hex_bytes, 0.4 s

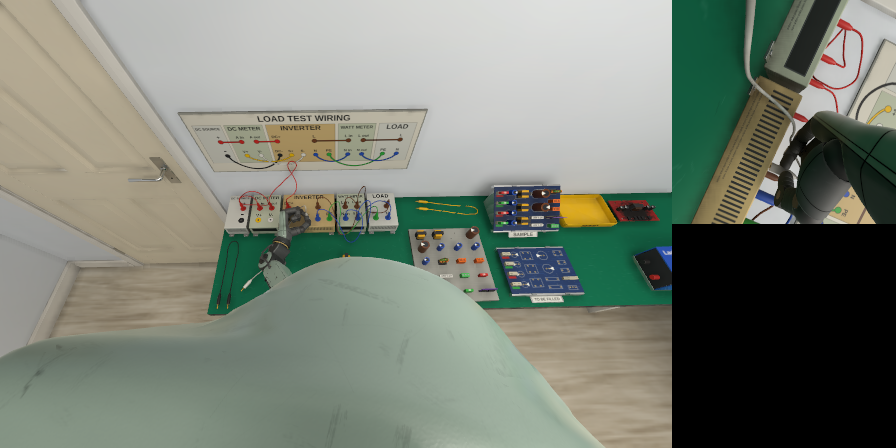R -115 919 544, 79 21 58, -58 -8 81, 0, tips 19 44 129, 25 65 133, 8 55 75, -14 51 68. Base. Head 15 61. Camera 1002, 0 88 48, 100 0 0

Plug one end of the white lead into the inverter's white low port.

89C7D781B800800800FF9800800800800800800800800800800800800800800800800800
